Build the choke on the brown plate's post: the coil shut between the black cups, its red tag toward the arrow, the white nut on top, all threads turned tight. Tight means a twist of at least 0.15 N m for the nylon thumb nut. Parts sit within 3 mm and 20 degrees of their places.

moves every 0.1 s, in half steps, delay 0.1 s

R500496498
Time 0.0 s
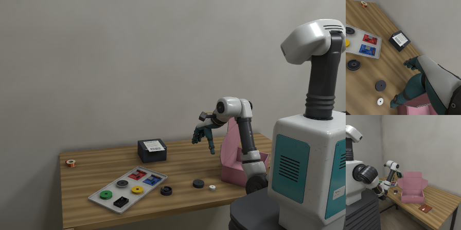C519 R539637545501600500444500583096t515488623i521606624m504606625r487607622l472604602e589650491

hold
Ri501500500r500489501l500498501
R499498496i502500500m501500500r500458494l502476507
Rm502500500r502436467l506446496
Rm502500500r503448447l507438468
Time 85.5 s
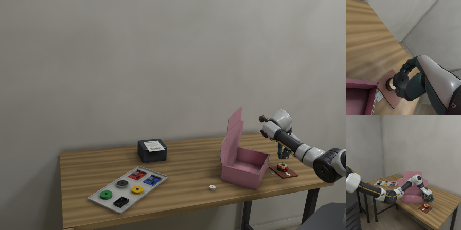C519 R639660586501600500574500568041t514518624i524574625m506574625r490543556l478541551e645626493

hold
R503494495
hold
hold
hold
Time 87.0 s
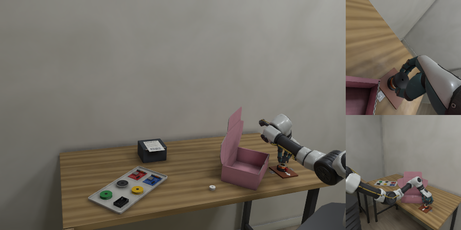C519 R639665585500600500574500567041t515518624i524574625m506574625r489543556l478541551e646628492

R501498498
R501500498
hold
R499500496
R499498496
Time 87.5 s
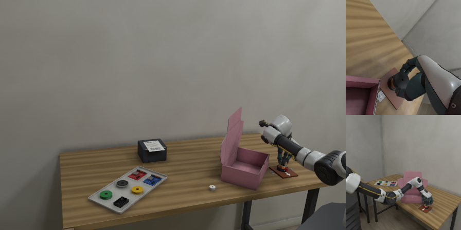C519 R639666585500600500574500567041t515518624i524574625m506574625r489543556l478541551e646628492

hold
hold
R501500498
R501506498
R501508496
R501508496
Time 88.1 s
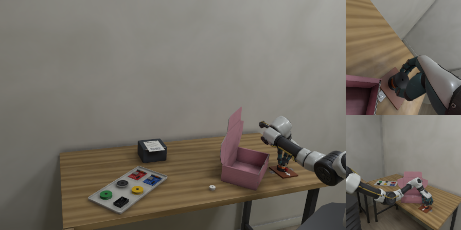C519 R639668585500600500574500567041t515518624i524574625m506574625r489543556l478541551e646628491

R501506498502498500500
R500504498
R499502496
hold
R501498494
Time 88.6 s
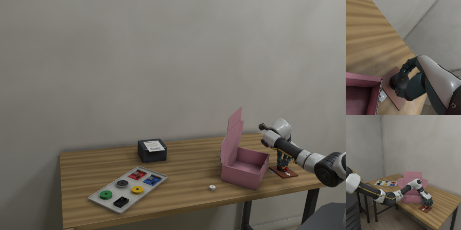C519 R639670585500600500574500568041t515518624i524574625m506574625r489543556l478541551e646629491

R501496496
R503496497
hold
R502498500
R500498500
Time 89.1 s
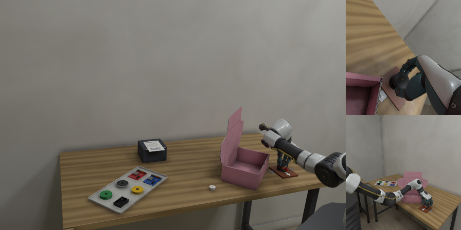C519 R639670585500600500574500568041t515518624i524574625m506574625r489543556l478541551e646629491

R500496498
R499496496
hold
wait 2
R499498496t500517497
hold
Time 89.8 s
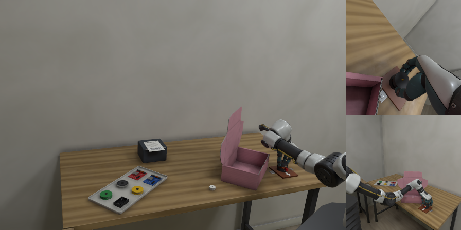C519 R639671585500600500574500568041t515518624i524574625m506574625r489543556l478541551e646629491

R501500496
R501500498
R501500498
R501500496
R501500496
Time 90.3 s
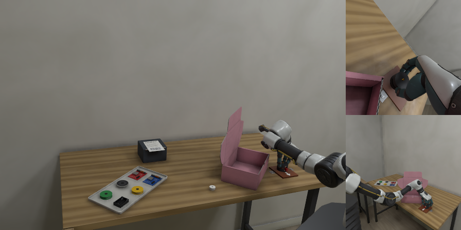C519 R639672585500600500574500568041t514518624i524574625m506574625r489543556l478541551e646629490

R499500496
hold
hold
R501496496
hold
hold
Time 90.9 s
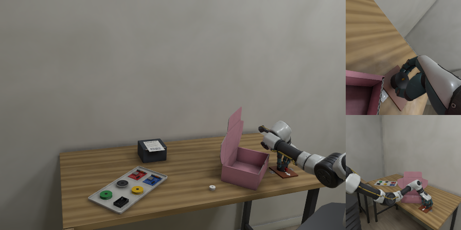C519 R639673585500600500574500568041t514518624i524574625m506574625r489543556l478541551e646629490

Rt501509499i500495499m500496499
Rt500501500i500500501m500499500
Rt500498500i500502500m500502500
Rt500496500i500504500m500504500
Rt500494500i500507499m500507500r500499502l500499501
R500496498r500498504l501497503
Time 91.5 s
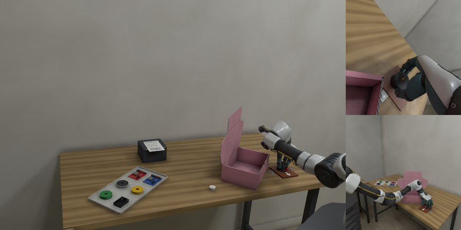C519 R639673585500600500574500568050t514514624i524578625m506578625r489543557l478541551e646629490

Rt500498500r500499503l501498505
Rm500501500r500499506
hold
Rr500499505l500501503
Rl500500504
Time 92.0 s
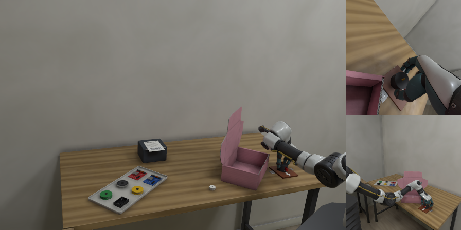C519 R639673585500600500574500568055t514512624i524582625m506582625r490541564l478539556e646629490

Rl500500502
Rl501500501
R501492496l501500501
R501472496
R500448498t501505500i500495500m500495500
R496418499500498500500
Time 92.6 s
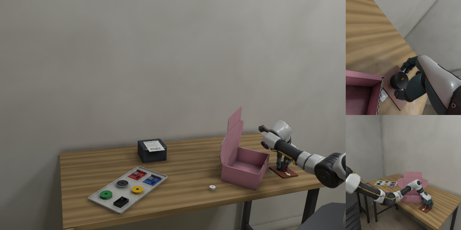C519 R639670585500600500574500568055t514512624i524582625m506582625r490540566l479539560e646629491

R489402498500492498500t500505500i500495500m500495500
R477396497500480498500t500504500i500495500m500495500
R462400495501470498500t500504500m500495500
R457400492501462496500t500504500i500496500
R456398488503460495500t500501500i499500500m500499500
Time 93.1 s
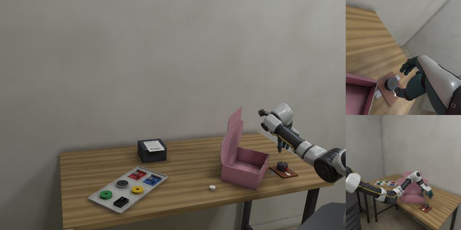C519 R634647585501600501563498578040t515519624i524574625m506573625r490540566l479539560e645625494

R459398485503462495500t500507499i499497500m500497499r500500499l500500499
R460400481505462495500t500502500i500499500m500499500r501500500l500500499
R461398476505462495500t500508499i500496500m500496499r500500498l500500498
R462400470507462494500t500498501i500501501m500501501r500500501l500500501
R461398466507462494500
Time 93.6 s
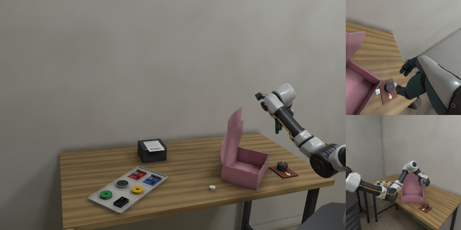C519 R624623581505600505534493594030t515525624i523571625m506570624r490540565l479539558e641621496

R460400462507462494500i500502500
R457402459507462496500t500498500
R454406454507462496500
R449410453506462499500
R443414450504462501500
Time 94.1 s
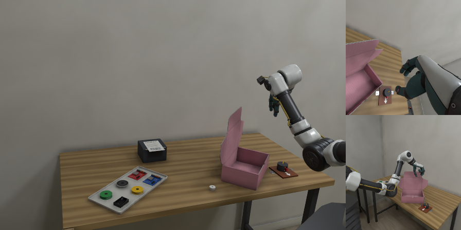C519 R614600572506599514502486599036t515521625i523573625m506572625r490540566l478539560e633616497

R434424448503462503500
R425436446501462504500
R415452448499462504500
R410466450497462503500
R406486453496462501500
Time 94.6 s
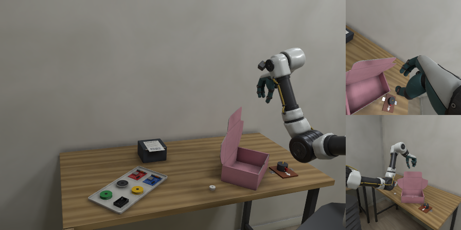C519 R596585561499599516471484594036t515521624i523573625m506572625r490540566l478539560e618609495

R407502455496460499500
R409520456497460497500
R413532457499462494500
R420544460499462494500
R427552462500462492500
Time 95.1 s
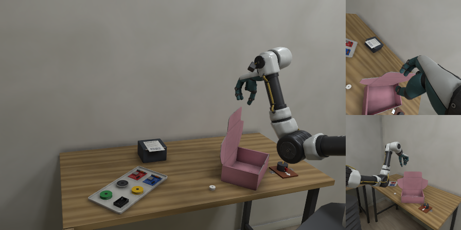C519 R573589550497599513441488580036t515521624i523573625m506572625r490540566l478539560e607610486

R434562465502462491500
R438570466504462491500
R444576464506462490500
R450580465506464490500
R459584465508464490500
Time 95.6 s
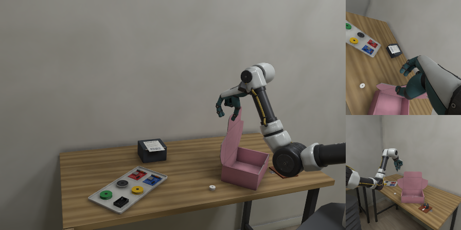C519 R558606542501599515418493556036t515521624i523573625m506572625r490540566l478539560e604619476

R463588468510464491500
R470592468510464491500
R476594469512464491500
R482596469513464493500
R489598470515464492500
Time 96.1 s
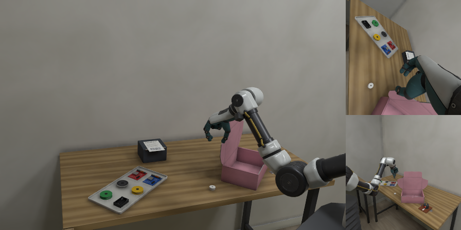C519 R550629535503597524404496528036t515521624i523573625m506572625r490540566l478539560e606630465

R493602473515464492500
R498602476515466492500
R507604486515468494500
R514600497514470497500
R517576519506480499500
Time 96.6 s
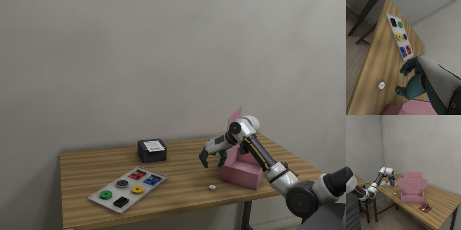C519 R549655531500593536400501499036t515521624i523573625m506572625r490540566l478539560e615641457

R514548534500490502500
R509518527
R502504510
R500496498
R499496496500500500500
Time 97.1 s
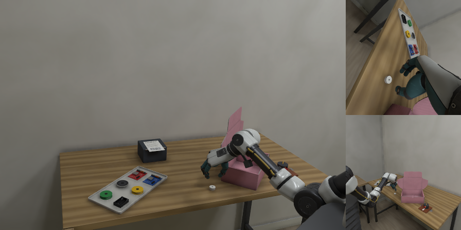C519 R552664536497593537400500492036t515521624i523573625m506572625r490540566l478539560e619641461

R501496498
hold
R501502498
R500510498
R500526498
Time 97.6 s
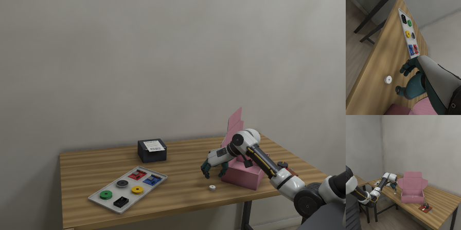C519 R552665536497593537400500492036t515521624i523573625m506572625r490540566l478539560e619642461

R500540498
R500548498
R500544498
R500534498
R500524498
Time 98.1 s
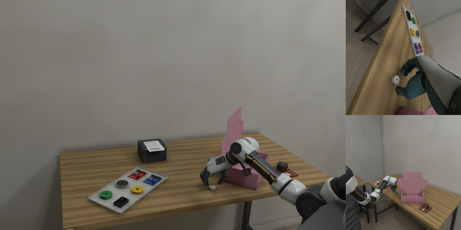C519 R552675537497593537400500492036t515521624i523573625m506572625r490540566l478539560e621643460

R500512498
hold
R501498496
Rt500506500i500496500m500495500
hold
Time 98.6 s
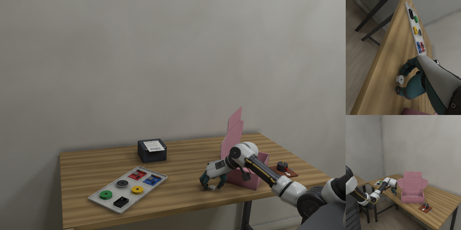C519 R552678537497593537400500492036t515521624i523573625m506572625r490540566l478539560e621643459

Ri500496500m500495500
R500498498t500505500i500496500m500495500
Rt500504500i500496500m500495500
Rt500504500i500495500m500495500
Rt500502500i500495500m500499500
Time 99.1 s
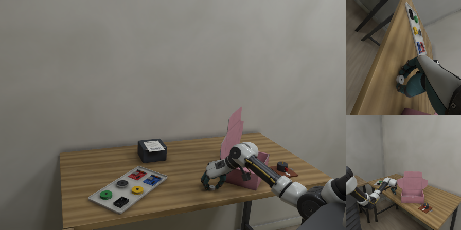C519 R551678536497593537400500492022t515529625i523567625m506564626r490540566l478539560e621643459

Rt500499500i500495500
Ri500495500
Rt500506498i500498499m500496498l501500499
Rt501514496i500496498m500493497r500500497l501500498
Rt502520494i499494497m500491496l501500497
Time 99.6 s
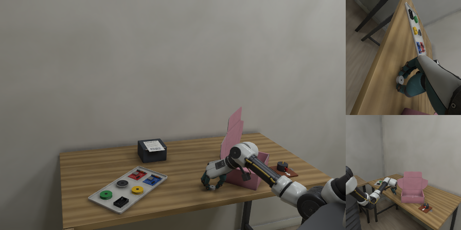C519 R551678536497593537400500492019t515529624i523564626m506563625r490540566l479539559e621643459

Ri499492498r500500497
Ri499492498r500500497l501500497
Rt501516495m499491497r500500497
Rr500500497l500500498
Rr500500497l500500498
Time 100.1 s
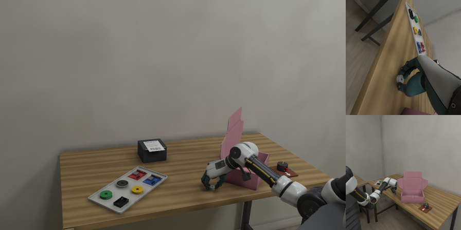C519 R552678537497593537400500492016t516532624i524564625m506562625r490540561l479539555e621643459

hold
R501494496r500501497l500501498
R501484496
R504466491t501513496i499493498m500493497l500501498
R507444480t501510497m500496498r500501499
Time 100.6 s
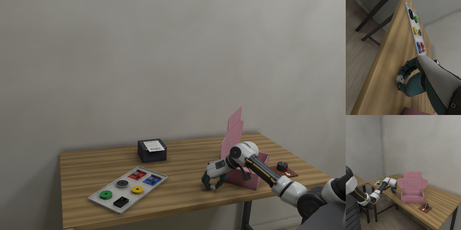C519 R552677536497593537400500492015t515532624i524564625m506561625r490541558l479540553e621644459

R514422466l500501499
R521406452r500501499l500501499
R529400450500504500500t501512497m500495498r499501499
R536402454500512500500t502513496i498491497r499501499
R550416476498522499500t502515495i498490497m500493497r499502499
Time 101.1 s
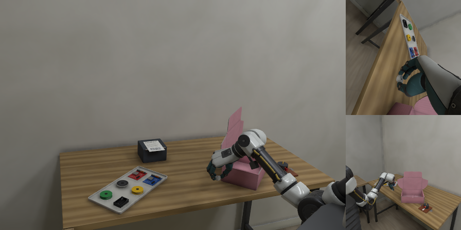C519 R557657527497593538400500494015t515532624i524564625m506561625r490542556l478542551e620645453

R562436501498532499500
R571462528500538498500
R573484546500540500500t502512497i498491498m500494498
R570496553500540500500t501509498i498492498m500496498
R569500555500540500500
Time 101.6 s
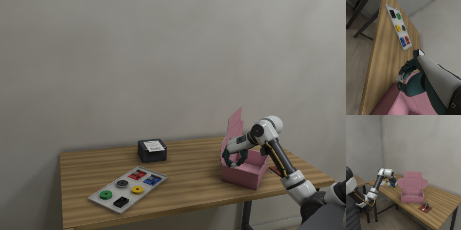C519 R573646532508593536402500522015t515533624i524565626m506561625r489543556l478542551e627646458

R567500556502538500500
R569500555502538500500
R569500555501538498500
R564500552500538500500
R554500543500532500500
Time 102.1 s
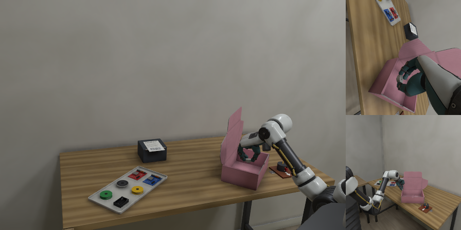C519 R590647546520593531415500552016t515532624i524565626m506560625r489543556l478542551e639646467

R540498529500524500500
R522498515501512498500
R510496506502506500500
hold
hold
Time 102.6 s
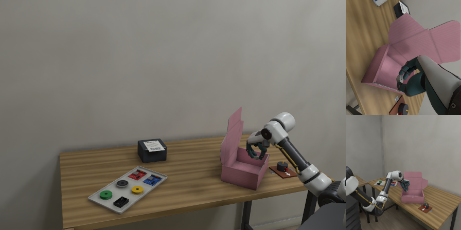C519 R598648552524593528424500565016t515532624i524565626m506560625r489543556l478542551e643645470

hold
B499497500
B498490500
B496480500
B495471500
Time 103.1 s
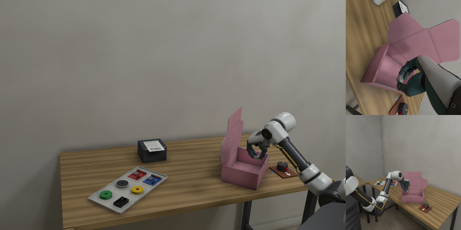C519 R599647553524593529424500565016t515532624i524565626m506560625r489543556l478542551e647645472

B493463500
B493459500
B492456500
B492457500
B493460500
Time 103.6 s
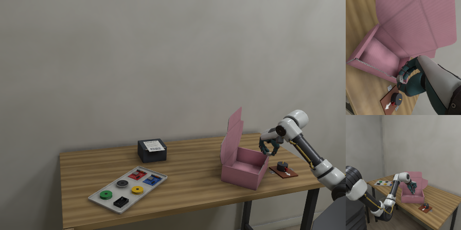C519 R618648565524593528424500565016t515532624i524565626m506560625r489543556l478542551e665645485

B494467500
B495474500
B497484500
B499494500
hold
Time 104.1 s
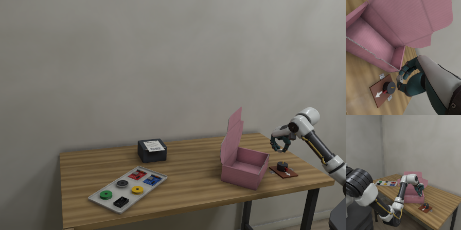C519 R630648573523593528424500565016t515532624i524565626m506560625r489543556l478542551e674645491

hold
hold
hold
hold
hold
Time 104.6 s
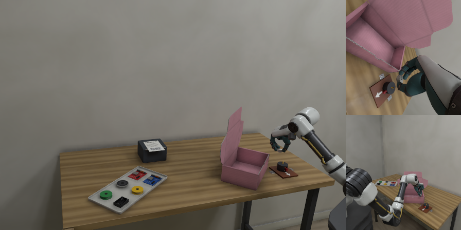C519 R629648573524593528424500565016t515532624i524565626m506560625r489543556l478542551e675645491

hold
R499496496
R502500501500504500500
R508506508500508500500
R514514517500516500500
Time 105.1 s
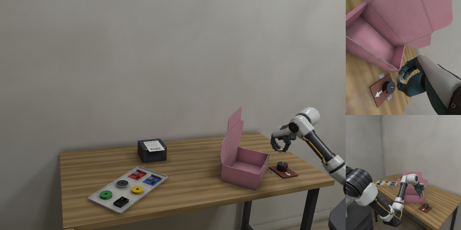C519 R630648573524593528425500566016t515532624i524565626m506560625r489543556l478542551e675645491

R520520524502524500500
R525526529502530500500
R526528533500532500500
R526528533500532500500
R524524529500528500500
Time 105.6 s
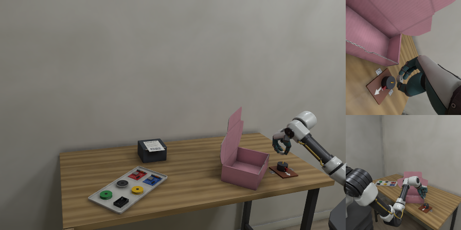C519 R636655580530593522441500581016t515532624i524565626m506560625r489543556l478542551e675644493

R519518520502522500500
R512508514502514500500
R505502505
hold
hold
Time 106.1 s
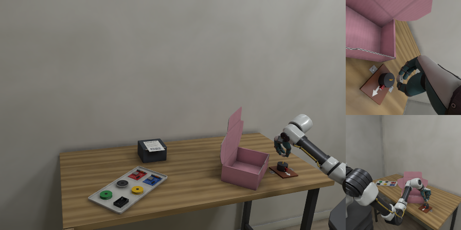C519 R639659584532593518452500588016t515532624i524565626m506560625r489543556l478542551e675644494

R501502496i499491497m501497499
R501508496
R501514498
R500516498
R500514498
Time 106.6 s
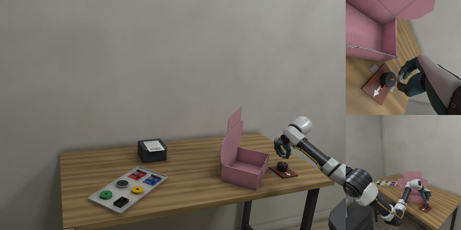C519 R639662584533593518452500588016t515532624i524564625m507561625r489543556l478542551e676644493

R501512496
R501508498
R500504498
R500500498
R499500496
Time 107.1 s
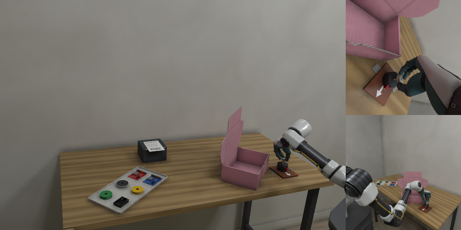C519 R639664584533593518452500588016t515532624i524564625m507561625r489543556l478542551e676645492

hold
R499500496
R500502498t503510497
R500504498
Rt504512497i498491497m500496498
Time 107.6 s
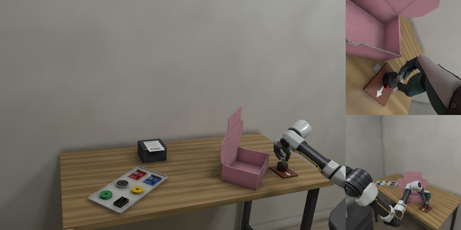C519 R639665585533593518452499588016t515532624i524564625m507560625r489543556l478542551e676645492

Rt504514496i498490497m500495498
Rt504515496
hold
hold
R501494496
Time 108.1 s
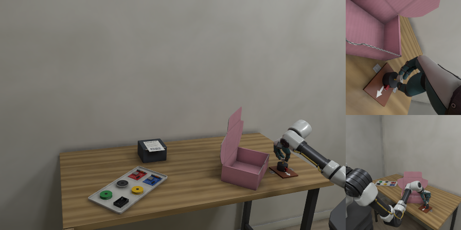C519 R639665585533593518452499588015t515532624i524564625m507560625r489543556l478542551e676645492

R501488496
hold
R500490498t501509497i498492497m500497498
hold
Ri498491497
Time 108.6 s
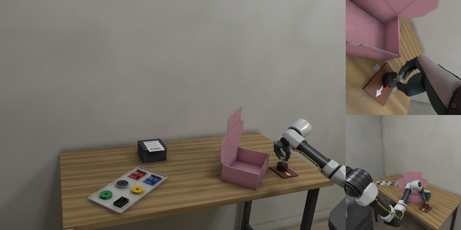C519 R639664584533593518452500588016t517532624i524564625m507560625r489543556l478542551e676645492

Rm500498499
hold
R499498496
R499500496
R501502496
R502500500
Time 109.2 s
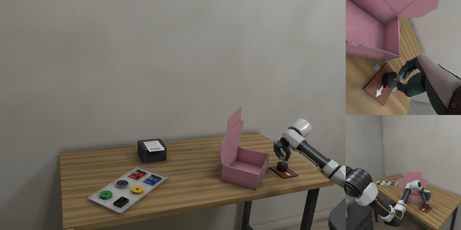C519 R639664584533593518452500588016t516531624i524564625m506560625r489543556l478542551e676645492

hold
R498496500
R496496499
R495498497
R499498494
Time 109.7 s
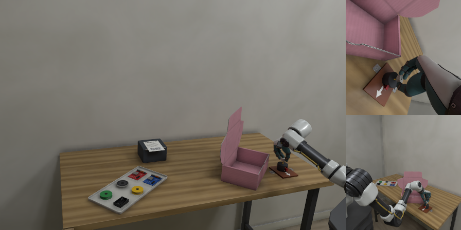C519 R639664585533593518452500588016t516531624i524564625m506560625r489543556l478542551e676645492

hold
R503498495
hold
R501500498
Rt500511497m500497498
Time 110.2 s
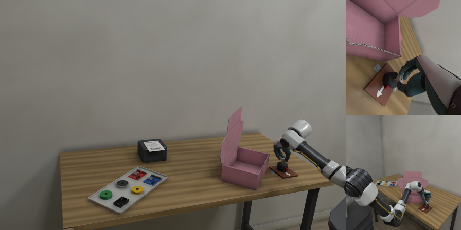C519 R639665584532593518452500588016t516532624i524564625m506560625r489543556l478542551e676645492

Rt501513497i498490497m500496498
Rt501514496i498489497m500495498
hold
hold
R500492498t502514496
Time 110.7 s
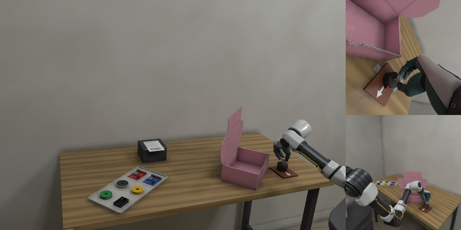C519 R639665584532593518452500588015t515532624i524564625m506561625r489543556l478542551e676645492

R500486498
R500484498t502511497i498490497m500496498
Rt502509498i498491498m500497499
hold
hold
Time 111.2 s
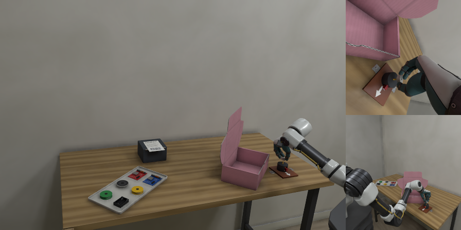C519 R639663584533593518452500588016t515532624i523564625m506560625r489543556l478542551e676645492

hold
R501500498
R502504500
R500504498
R498500499
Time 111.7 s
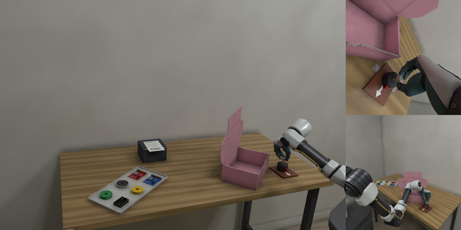C519 R639664585533593518452500588016t515531624i523564626m506560625r489543556l478542551e676645492

R495498495
hold
R501498494
R502498493
R505498495
